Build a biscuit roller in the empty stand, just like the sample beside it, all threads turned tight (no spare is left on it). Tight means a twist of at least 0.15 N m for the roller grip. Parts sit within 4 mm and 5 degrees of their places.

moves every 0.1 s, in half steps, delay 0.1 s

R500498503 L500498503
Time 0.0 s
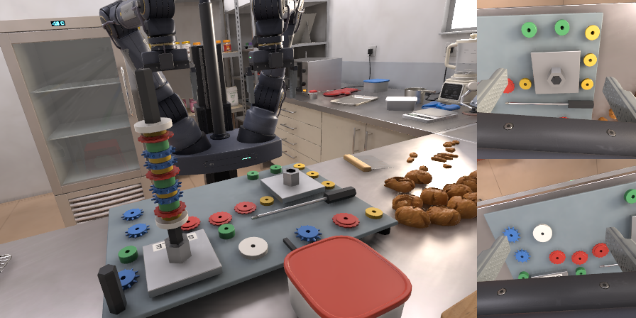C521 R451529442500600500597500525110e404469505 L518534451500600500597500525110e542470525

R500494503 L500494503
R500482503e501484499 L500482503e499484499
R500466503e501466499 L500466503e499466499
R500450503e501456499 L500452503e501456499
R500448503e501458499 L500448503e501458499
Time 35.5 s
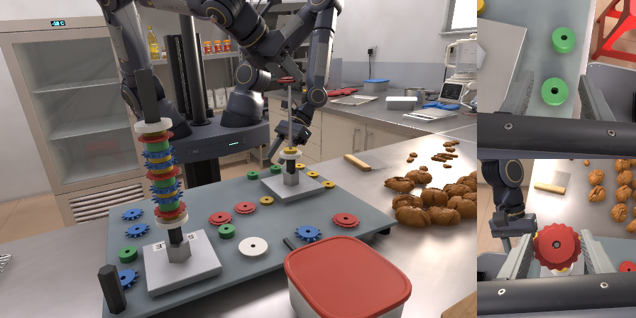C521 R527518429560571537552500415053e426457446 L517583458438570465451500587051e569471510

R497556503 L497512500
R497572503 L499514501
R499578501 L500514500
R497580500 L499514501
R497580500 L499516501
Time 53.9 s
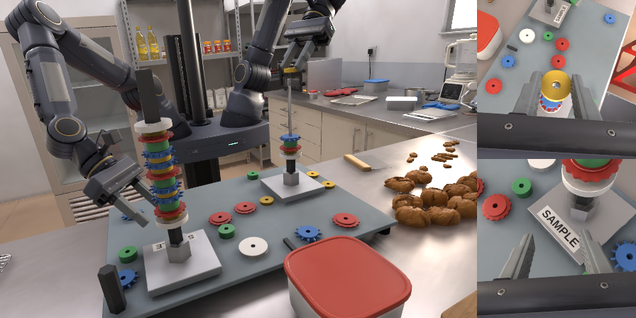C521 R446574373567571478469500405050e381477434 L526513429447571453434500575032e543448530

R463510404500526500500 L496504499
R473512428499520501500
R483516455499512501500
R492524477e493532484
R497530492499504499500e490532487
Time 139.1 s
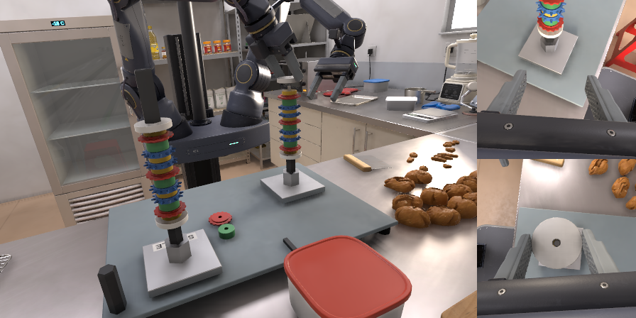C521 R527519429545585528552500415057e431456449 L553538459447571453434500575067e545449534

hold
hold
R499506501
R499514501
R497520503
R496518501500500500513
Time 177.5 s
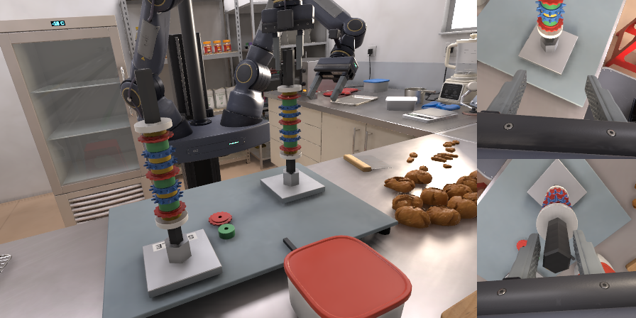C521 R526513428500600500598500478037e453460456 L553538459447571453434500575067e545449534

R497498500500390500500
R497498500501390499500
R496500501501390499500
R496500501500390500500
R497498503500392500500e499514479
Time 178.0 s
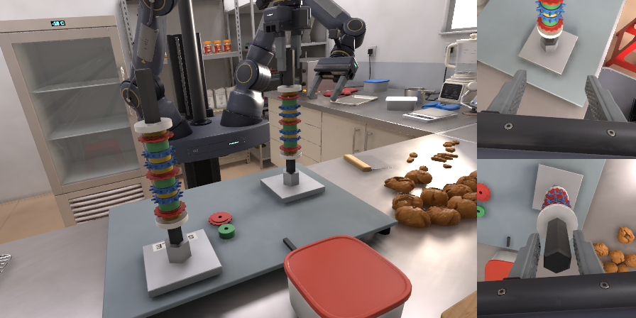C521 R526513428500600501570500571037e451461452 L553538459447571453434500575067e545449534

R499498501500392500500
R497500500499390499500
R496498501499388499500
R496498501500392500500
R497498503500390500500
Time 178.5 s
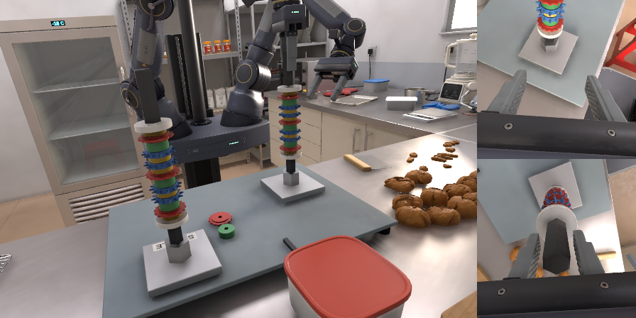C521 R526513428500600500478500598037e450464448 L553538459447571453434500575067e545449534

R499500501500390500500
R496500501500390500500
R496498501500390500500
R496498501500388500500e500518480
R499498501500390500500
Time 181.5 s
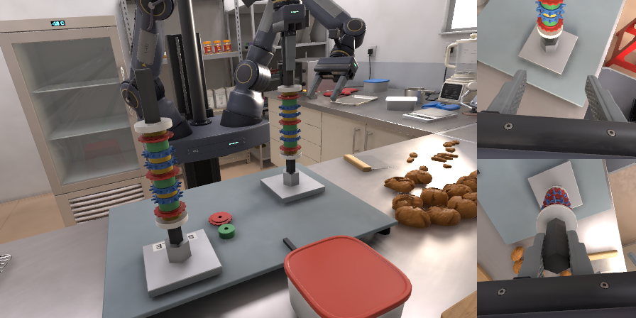C521 R526513428500600500500500600023e451463449 L553538459447571453434500575067e545449534

R496500501500608500500e506496508
R497500500501610501500
R497500500501610501500
R497500503500608500500
R497500503500610500500
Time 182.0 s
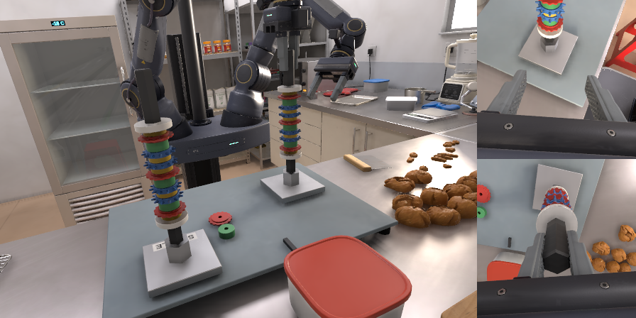C521 R526513428500600500584500554023e451462453 L553538459447571453434500575067e545449534

R496500501500610500500
R496500501500610500500
R496500501500610500500
R497500503500610500500
R497500500500610500500
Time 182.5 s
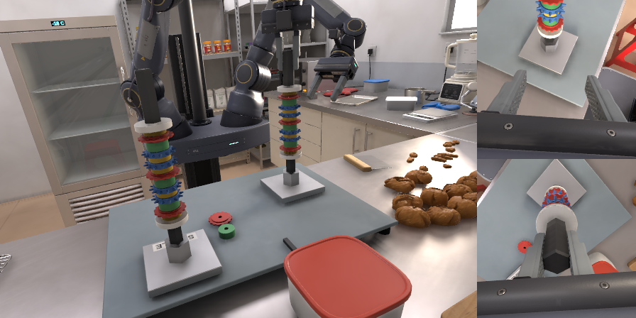C521 R526513428500600500590500457023e453459458 L553538459447571453434500575067e545449534

R497500500500610500500
R496500501500610500500
R497500503500602500500e506496511
R497500503500564500500
R497500500500526500500
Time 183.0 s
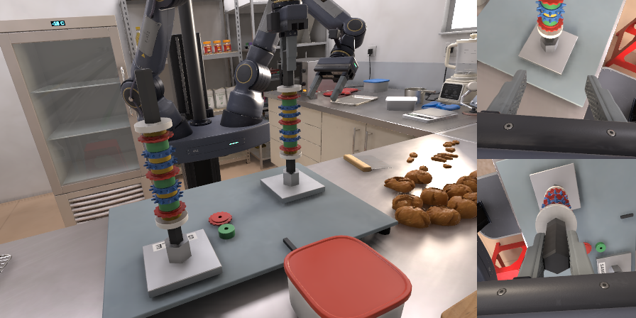C521 R526513428500600500508500400023e455458462 L553538459447571453434500575067e545449534

hold
hold
R497500503500500500514
hold
hold
R497498500
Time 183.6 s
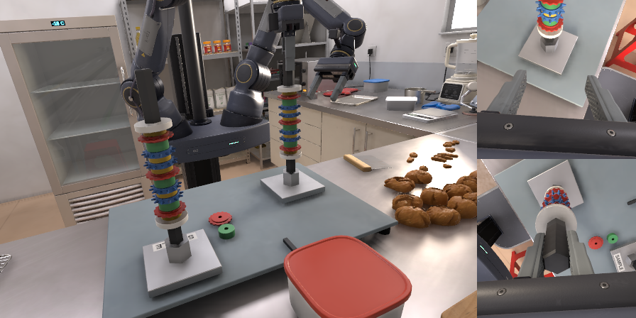C521 R526513428500600500502500400036e455458463 L553538459447571453434500575067e545449534

R497496500500492500500
R496498501500454500500
R497500503500414500500
R496498501501394499500
R497498500501392499500
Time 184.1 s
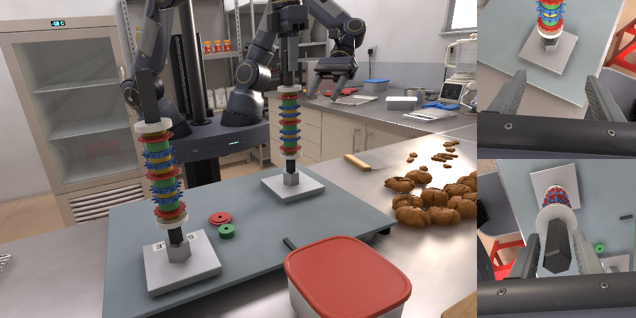C521 R526513429500600500543500410037e454458460 L553538459447571453434500575067e545449534

R497498500500392500500
R497498503500392500500
R497498503500390500500
R496498501500388500500
R497500500500388500500
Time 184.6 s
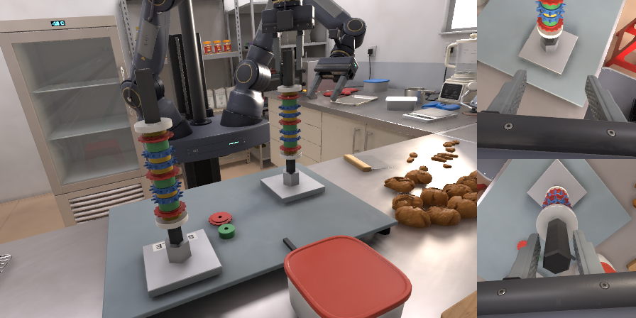C521 R526513428500600500599500488037e453460456 L553538459447571453434500575067e545449534

R497500500500392500500e493512476
R496500501501390499500
R496498501501388499500
R497498503500390500500
R497498503500390500500
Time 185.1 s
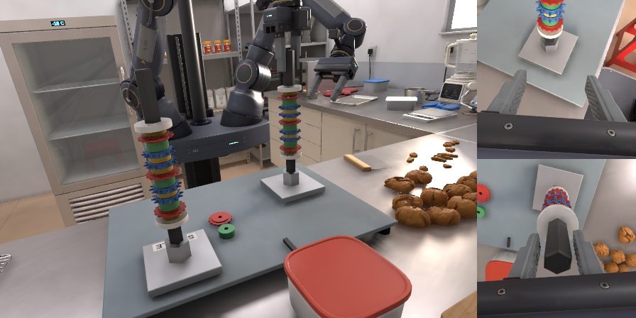C521 R526513428500600501571500570037e451462451 L553538459447571453434500575067e545448534

R499500501500390500500
R497500500499388499500
R496498501499390499500
R496498501500392500500
R497498503500392500500
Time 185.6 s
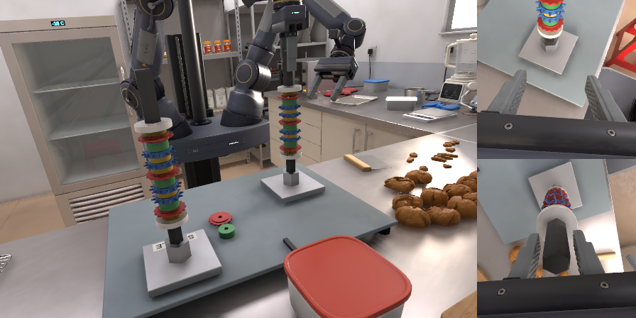C521 R526513428500600500469500595037e450464447 L553538459447571453434500575067e545448534

R499498501500388500500
R497498500500390500500e500518480
R497500500500392500500
R496500501500390500500
R497498503500388500500
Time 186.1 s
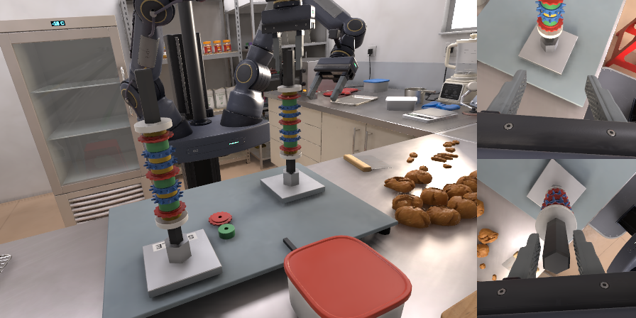C521 R526513428500600500406500534037e450467443 L553538459447571453434500575067e545449534

R497498503500390500500
R497498500500398500500
R496498501501436499500
R497498503501474499500
hold
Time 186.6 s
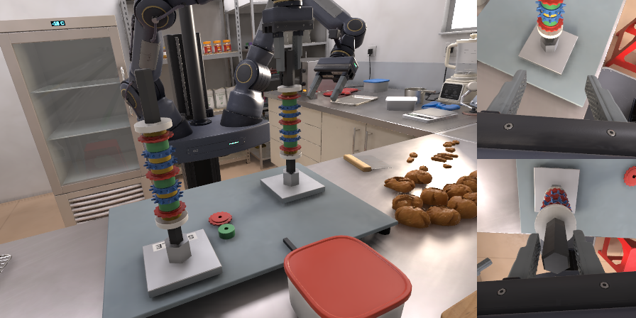C521 R526513428500600500414500449037e450470441 L553538459447571453434500575067e545449534

R499500501499500499480
hold
hold
hold
hold
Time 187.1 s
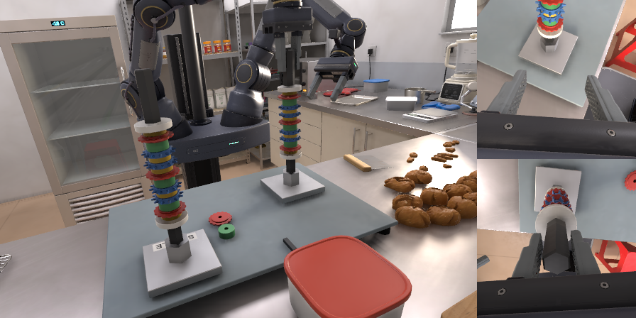C521 R526513428500600500415500447025e450470441 L553538459447571453434500575067e545449534

hold
R496498501500508500500
R496498501500542500493
R496498501500580500504
R496498501500598500500e504496507
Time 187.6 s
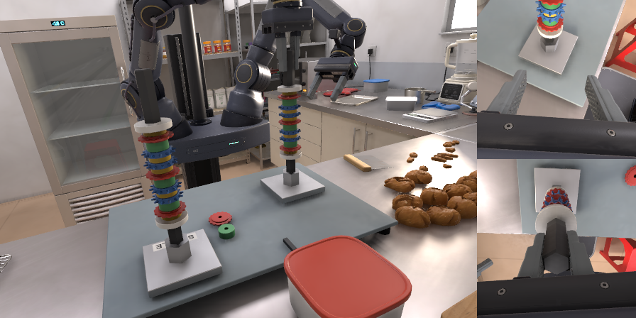C521 R526513428500600500406500466023e449469442 L553538459447571453434500575067e545449534

R497498503500602500500
R497498500500602500500
R497498500500604500500
R496498501500602500500
R497498503500604500500
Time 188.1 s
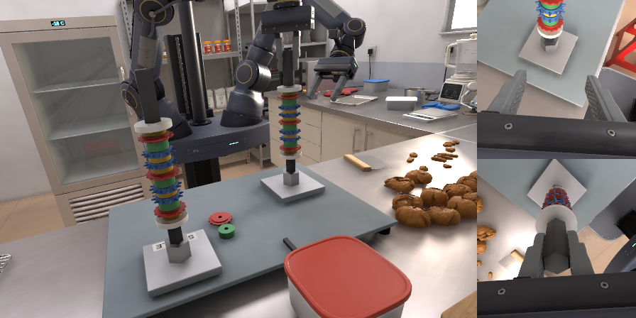C521 R526513428500600500412500547023e450467444 L553538459447571453434500575067e545449534

R496498501500604500500
R497498503500602500500
R496498501500602500500
R496498501500604500500e506494508
R497498500500604500500
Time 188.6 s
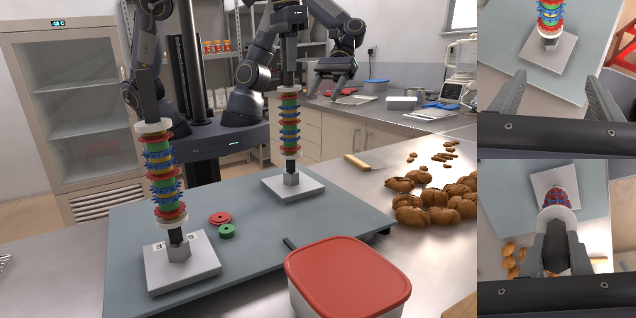C521 R526514428500600500486500599023e450464448 L553538459447571453434500575067e545449534

R497498500500602500500
R497498503500604500500
R497498503500604500500
R496498501500602500500
R496498501500602500500
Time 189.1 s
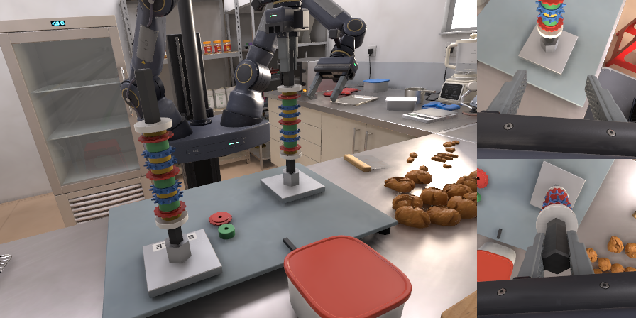C521 R526514428500600500572500569023e451462452 L553538459447571453434500575067e545449534

R496498501500604500500
R497498503500600500500
R497498500500576500500
R497498500500550500500
R496498501500540500500
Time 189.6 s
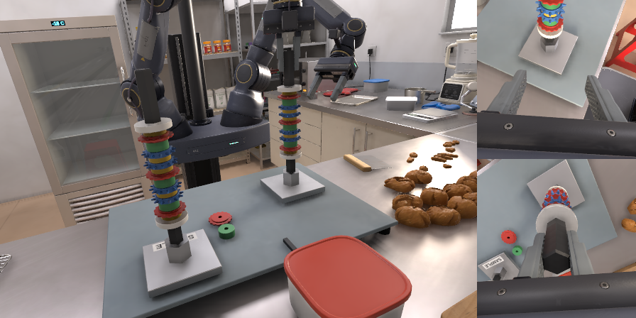C521 R526514428500600500599500486023e453460456 L553538459447571453434500575067e545449534

R497498503500536500500
R497498503500536500500
R496498501500536500500
R496498501500536500500e500502497
R496498501500536500500
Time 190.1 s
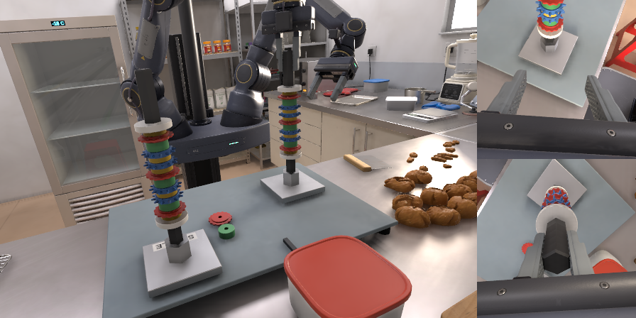C521 R526514428500600500590500457023e453459458 L553538459447571453434500575067e545449534

R497498500500536500500
R496498501500534500500
R497498503500522500500
hold
hold
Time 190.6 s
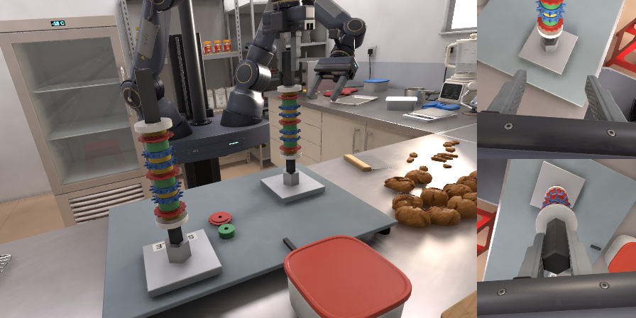C521 R526514428500600500574500433023e453459458 L553538459447571453434500575067e545449534

R496498501500514500500
R496498501500528500500
R496498501500534500500
R497498500500536500500
R497498500500536500500
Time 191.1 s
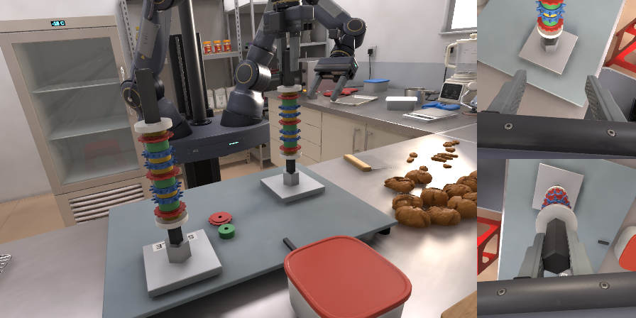C521 R526514428500600500560500420023e454458459 L553538459447571453434500575067e545449534

R496498501500536500500
R496498501500494500500
hold
hold
hold
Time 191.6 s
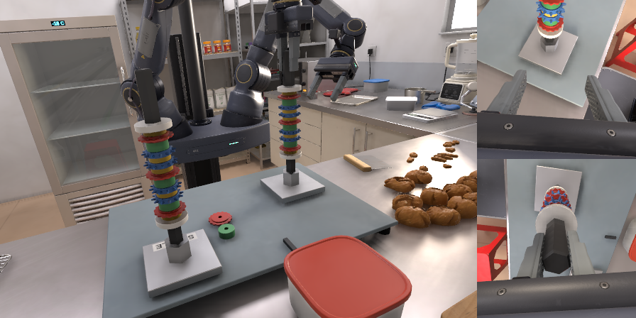C521 R526514428500600500556500417024e454458460 L553538459447571453434500575067e545449534

hold
R499498501500494500500
R497498500500488500526
hold
hold
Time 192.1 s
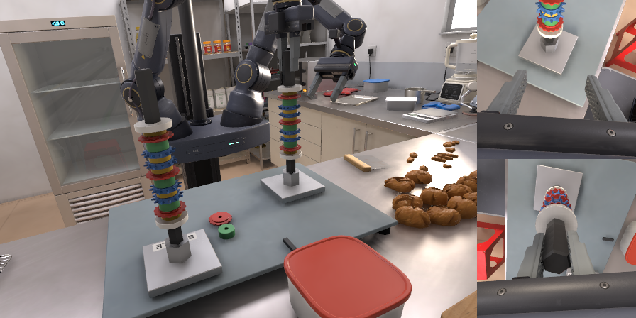C521 R526514428500600500560500420024e454459459 L553538459447571453434500575067e545449534

R497498503
hold
hold
R496496501
R496482501
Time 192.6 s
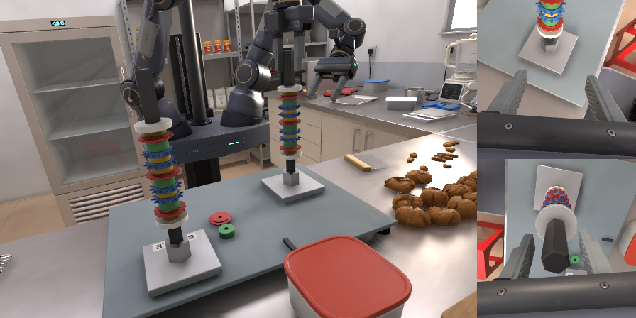C521 R526513428500600500560500420050e454459459 L553538459447571453434500575067e545449534

R496466501
R496448501
R492436500
R469446492
R445466482
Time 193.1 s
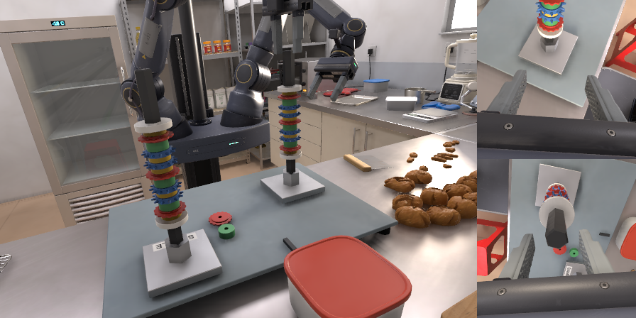C521 R525502428500600500560500420050e455459460 L553538459447571453434500575067e545449534

R424496472
R415518466
R417530468
R425530470
R441518480
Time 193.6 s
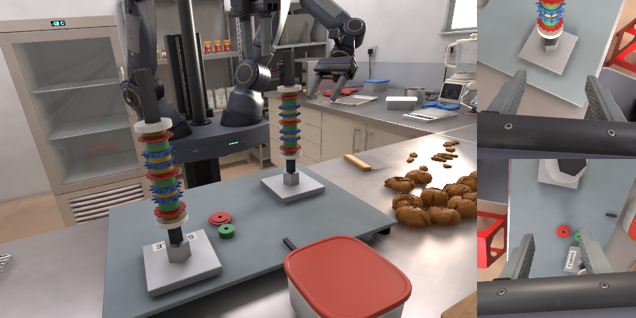C521 R504505419500600500560500420050e436451459 L553538459447571453434500575067e545449534

R456506487
R477500494
hold
R496500501
hold
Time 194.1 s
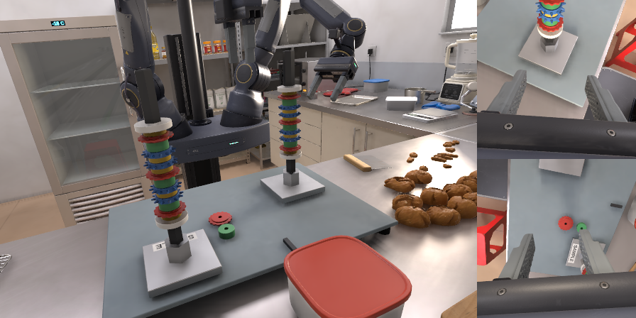C521 R498506417500600500560500420050e432450459 L553538459447571453434500575067e545449534

hold
hold
hold
hold
hold
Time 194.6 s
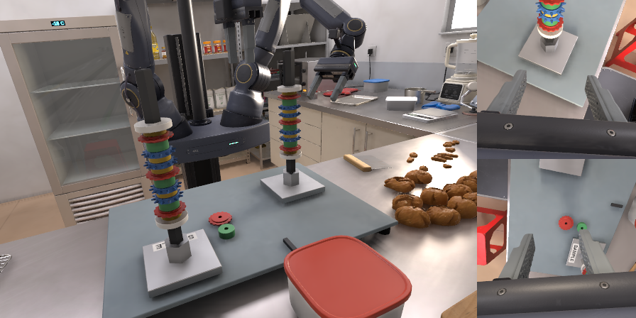C521 R498506417500600500560500420050e432450460 L553538459447571453434500575067e545449534

hold
hold
hold
hold
hold
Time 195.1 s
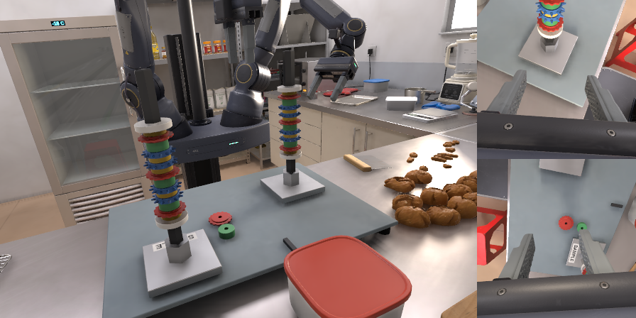C521 R498506417500600500560500420050e432450460 L553538459447571453434500575067e545449534

done
